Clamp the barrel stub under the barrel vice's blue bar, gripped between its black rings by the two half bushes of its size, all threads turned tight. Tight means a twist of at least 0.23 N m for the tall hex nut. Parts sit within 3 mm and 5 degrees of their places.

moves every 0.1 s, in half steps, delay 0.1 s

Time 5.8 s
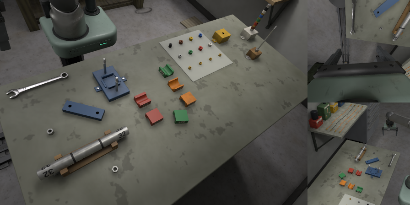C556 R419588343482598491571506430110e428526438

hold
R511504504501500498500
R528512511501502496500
R553522518502504494500
R574530526505504493500
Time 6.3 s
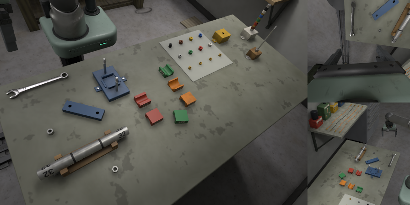C556 R426591345485599492571505429110e428526440

R587534531505504491500
R592538533504504489500
R594540534504506489500
R594538534506506490500
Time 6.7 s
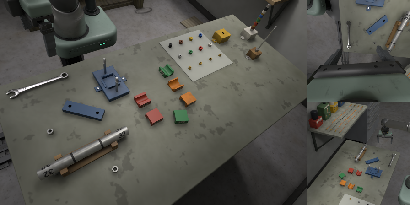C556 R446599352492600496568503427110e429526441

R594538534506504490500
R596538535506504490500
R594538534506506490500
R594538534506506490460
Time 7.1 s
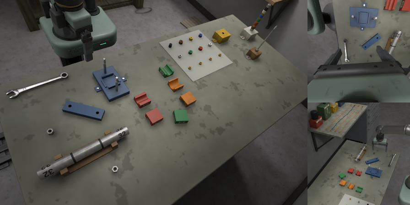C556 R467608360499600501565501424110e431526439

R594538534506506490460
R594538534506504490460
R594538534506504490500
R594538534506506490500
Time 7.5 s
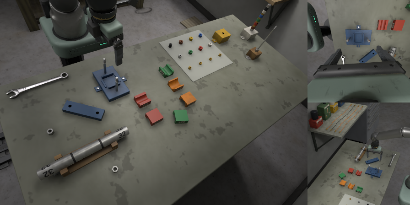C556 R488617368507600506562500422098e435527433

R594538534506506490468
R594538534506504490500
R594538534506504490500
R593536531506506490500
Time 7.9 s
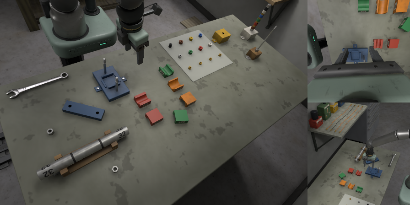C556 R509625375514598510559500419066e441529425

R592536533506506490500
R594540534506504490500
R588542532505504491500
R581544529505504491500
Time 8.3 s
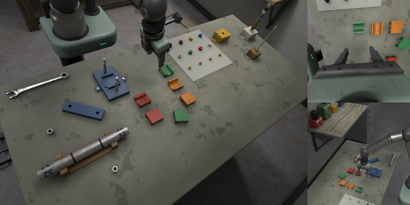C556 R530634383521597514556500417066e450534416

R558540522505504493500
R529536513
R510524506
hold
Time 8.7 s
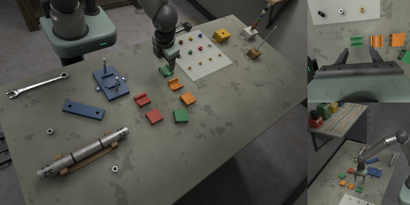C556 R539642386524596516554500416066e456537411

R498502499
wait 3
R500500500
hold
hold
R500518504
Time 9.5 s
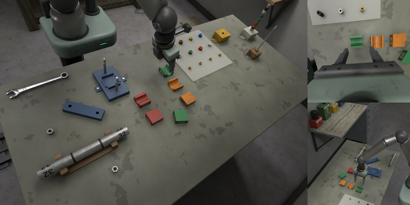C556 R538642386524596516554500416066e456537411

R501536509
R503552514
R503560514
R506552511
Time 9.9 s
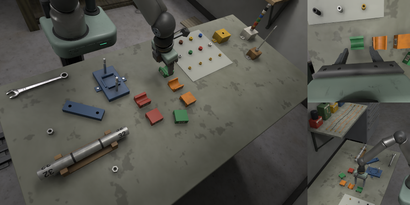C556 R539651389524596516555500416066e460540407

R506532507
R503514503
hold
hold
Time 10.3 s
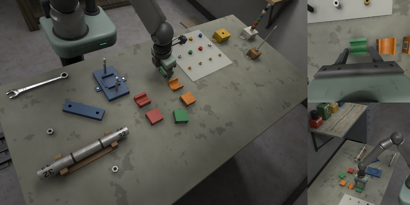C556 R540657390524596516554500416066e462542405

R500500500500500500477
hold
hold
hold
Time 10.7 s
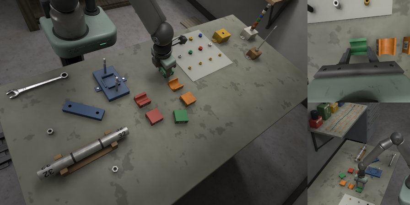C556 R540657390524596516554500416050e462542406

hold
R500500500500500500490
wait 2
R496482499500502500500
R489462496500508500500
R468454490500524504500
R449456482499540508500
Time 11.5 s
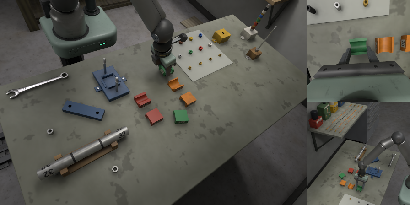C556 R538652389525596514550500413050e458538410

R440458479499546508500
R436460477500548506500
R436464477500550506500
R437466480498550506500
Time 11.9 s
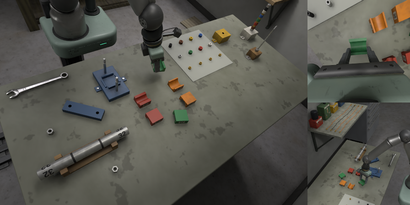C556 R524643384523597505516502401050e448531422

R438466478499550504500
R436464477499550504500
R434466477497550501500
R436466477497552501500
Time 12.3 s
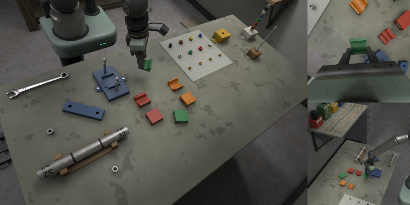C556 R510635379521598495477500403040e439528433

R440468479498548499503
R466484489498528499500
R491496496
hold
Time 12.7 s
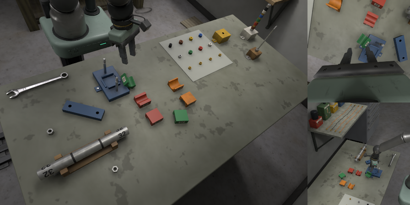C556 R500630376519597488451499413043e434527439

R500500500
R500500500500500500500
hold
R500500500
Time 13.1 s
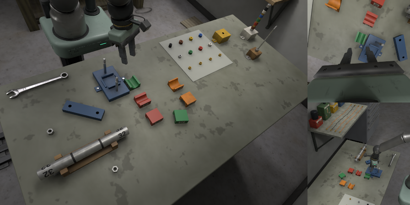C556 R500630376519597488451499413043e435527439

R502502501502506501500
R504504500504518501500
R507508498503534503500
R509512499505548504500
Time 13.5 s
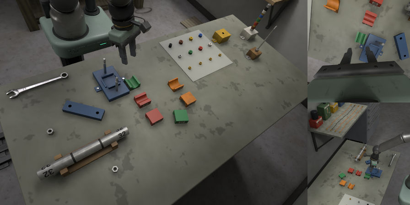C556 R500631376517598488442500418043e436527437

R511516498507556505500
R512516496507562505500
R511516498504564506500
R511516498502564505523
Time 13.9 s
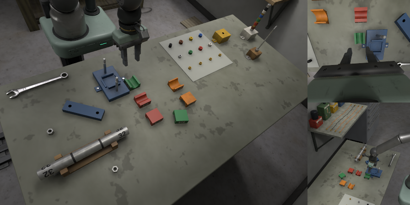C556 R503634375507599487413500451043e441528432

R511516498500564504500
R512516496498564506500
R511516498496564505500
R511516498494564504500
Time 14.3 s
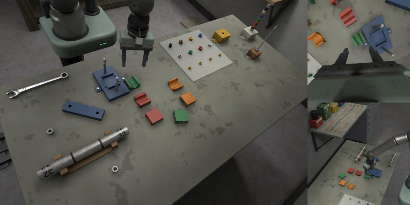C556 R506638375496599486400496498066e448530428

R511516498492564503500
R512518496492564503500
R511518498490564503500
R511520498489562502500
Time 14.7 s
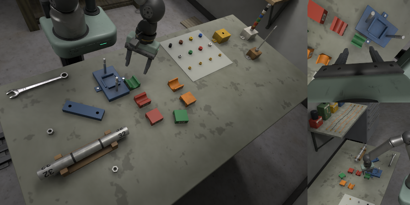C556 R508642374486598485412494547066e456533425

R510522497486558503500
R508524495486556503500
R504528495491540501500
R496530494496518500500
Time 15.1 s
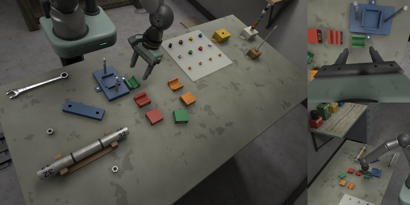C556 R510647373477596483440499580066e464536423

R494524498
R498510499
hold
hold
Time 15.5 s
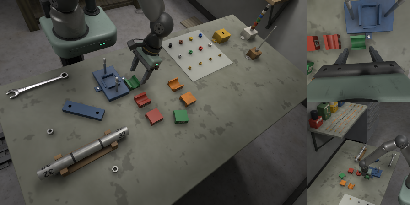C556 R509651373476596483443500582066e466537422

hold
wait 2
R495514496500502500500
R491530495
R491532495
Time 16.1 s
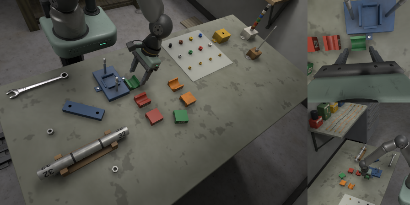C556 R509654372475596484444500583066e467538421

R493524495
R494514498
hold
hold
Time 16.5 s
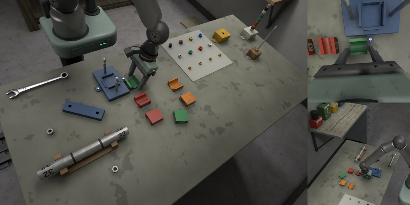C556 R507657372475596484444500583066e468539420

R500500500501500498477
hold
hold
hold
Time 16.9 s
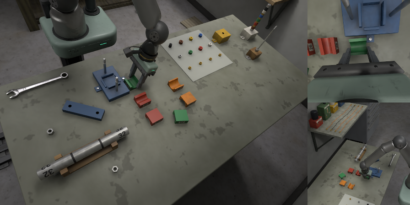C556 R507657372476596484444500583050e468539420

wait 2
R500480500499500502490
R500458500
R500434500
R498416499501496498500
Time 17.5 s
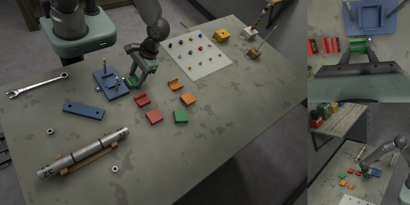C556 R507651372476596484444500583050e464536422

R487418499503478497500
R477432498505462498500
R473452498508456497500
R473470498508452497500
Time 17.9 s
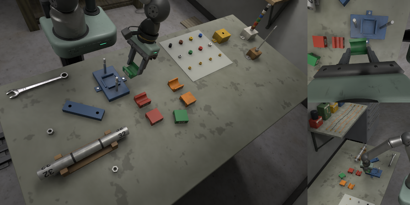C556 R505636371480596482431499573050e454532427

R473480498505450498500
R473484498503452497500
R473486498503452497500
R473488498501452498500
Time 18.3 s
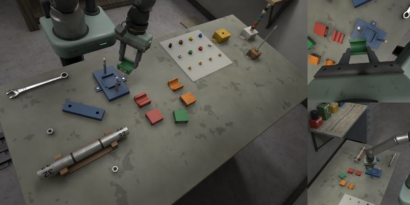C556 R498630371491598481408499538050e442528434

R473492498501452498500
R472494500499452497500
R473494498496452499500
R473496498496450499500
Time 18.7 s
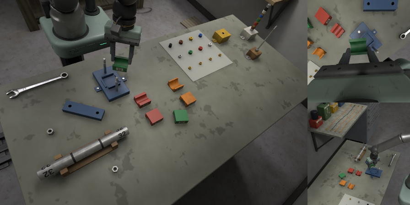C556 R492629371501598479400501502050e434526439

R471500497496450499500
R471504497494452498500
R473514498494452500500
R475528499494454500500
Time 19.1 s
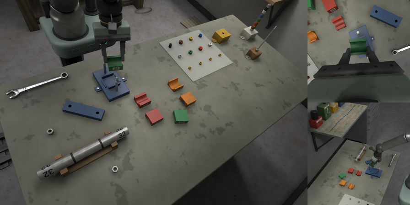C556 R485629370511597477407502464050e429526443

R483552500494468500500
R491570501496484500500
R496562499
R498542499
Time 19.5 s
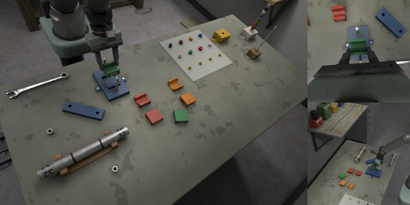C556 R482642370515596476416500446050e433526438

R499520502
hold
hold
hold
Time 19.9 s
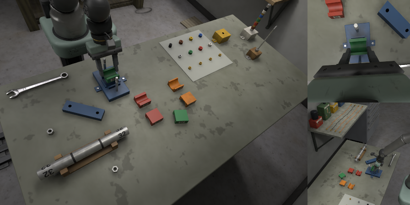C556 R482645370515596476416500446050e434527437

hold
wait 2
R500510500
R498520499
R498524499499498497500
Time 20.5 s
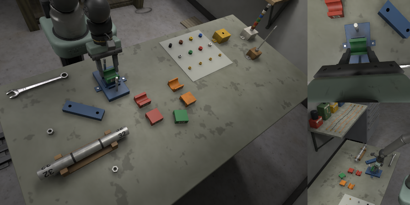C556 R482648370515596476416500446050e436527435

R500524500
R500520500500500500500
R500514500
R499506502
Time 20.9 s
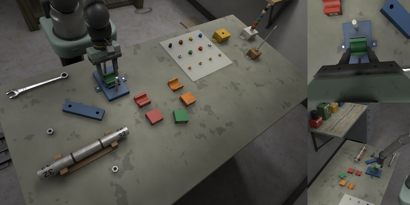C556 R482652370516596476416500446050e438528432

hold
hold
R500500500
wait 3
R500500500500500500512
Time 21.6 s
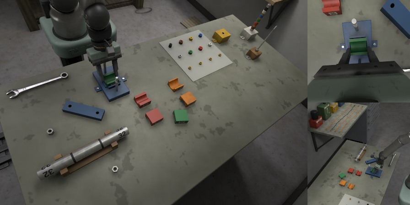C556 R482652370516596476416500446050e439528432

hold
hold
hold
R500490500
R500472500
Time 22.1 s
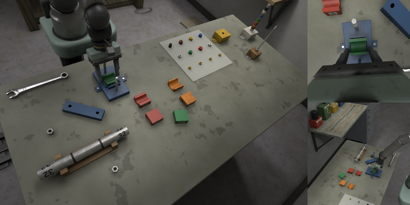C556 R482652370516596476416500446062e438527433

R500450500
R500428500
R498422484499490504500
R496428455497472507500
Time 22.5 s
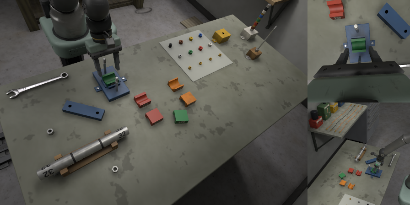C556 R482639370516596476417500445062e431526441

R496450428494458510500
R493476412492446514500
R492498405492440516500
R492510403490440515500
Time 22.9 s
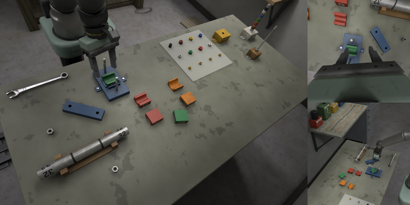C556 R481630353515596477441490420062e436527432

R492514403491440513493
R491514402491440513500
R491514402490438515500
R492514405490438515500
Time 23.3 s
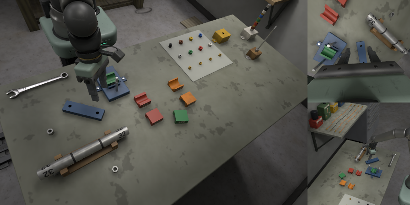C556 R479633331515596478485480403055e443532415

R492516405491440513500
R492518405491440513500
R495522408491444513500
R496526417493450512500
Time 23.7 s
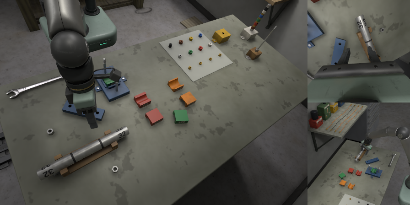C556 R477637310514597479533475409055e445541397

R496528438495464509500
R500530468497484503500
R504524489
R503510497498500499500
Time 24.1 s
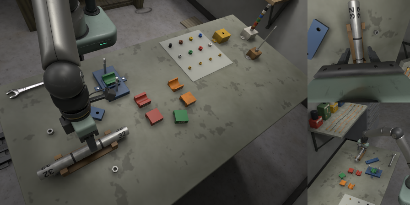C556 R477643298514597479553475419055e445547389

hold
hold
hold
hold
hold
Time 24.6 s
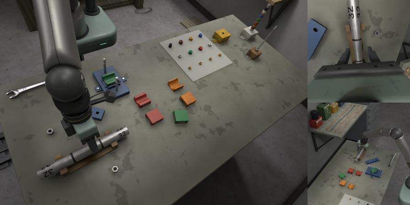C556 R477644298514597479553474419055e445547389

hold
R499512502
R499524504
R503532499
R505536493
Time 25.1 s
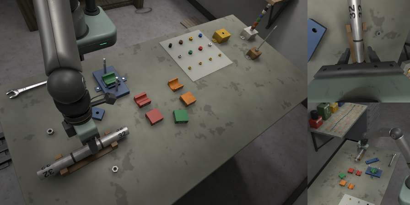C556 R477649298514597479553474419055e446548387

R505530493
R501520496
R501508498
hold
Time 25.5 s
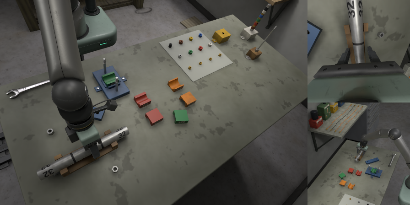C556 R478653297514597479553474419055e446551385

R502500501499500502466
hold
R500500500500500500500
hold
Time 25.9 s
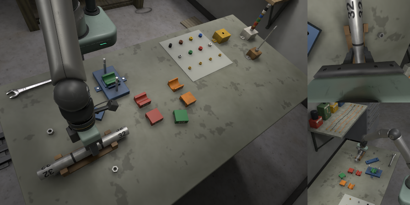C556 R478653297514597478553474419032e447551385

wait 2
R498486499
R497468501
R500440504
R504424517
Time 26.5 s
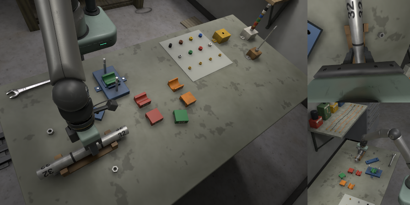C556 R477650298514597480553475419032e446549387

R510422547
R514434576
R517450594
R519464600
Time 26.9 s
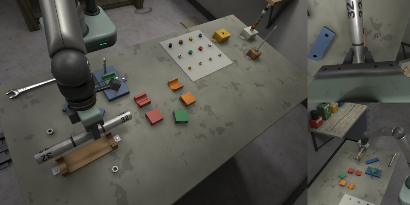C556 R480636310514597479553474419032e444539401

R519470602
R517472601
R519474602
R519474602
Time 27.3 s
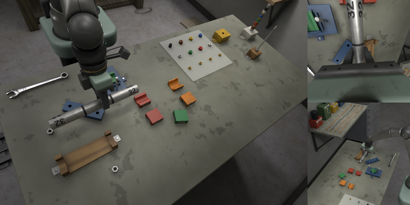C556 R484631332514597479552474419032e441531419

R518474603
R519474602
R519480602
R519490602
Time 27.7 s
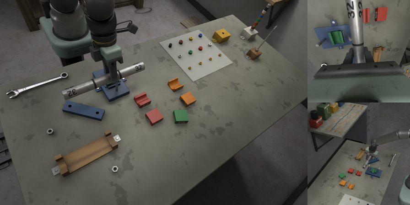C556 R488627355514597479552474419032e435527435

R516516586
R513542565
R505556536
R501554513
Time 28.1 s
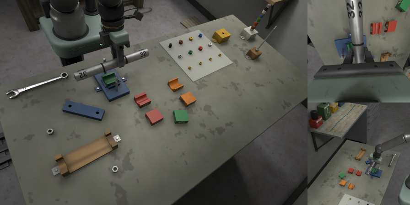C556 R492634372514597479553474419032e434526439

R497540501499500502500
R498522499
R497506501
hold
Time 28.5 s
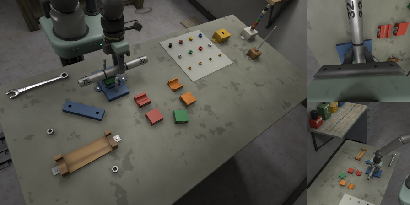C556 R492644372514597479553475419032e437527435

hold
R499490502497500501500
hold
hold
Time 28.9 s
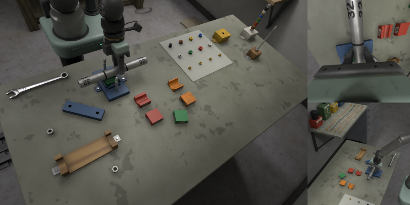C556 R492644372514597479553474419032e437527435

R498492499
hold
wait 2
R500504500497500503500
R498516499
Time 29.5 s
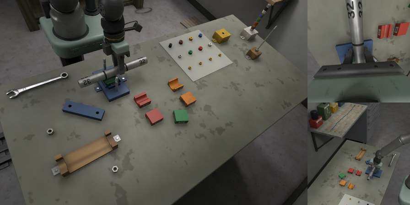C556 R492644372514597478553474419032e438527434

R500520500
R497518501
R497512501
R499506502
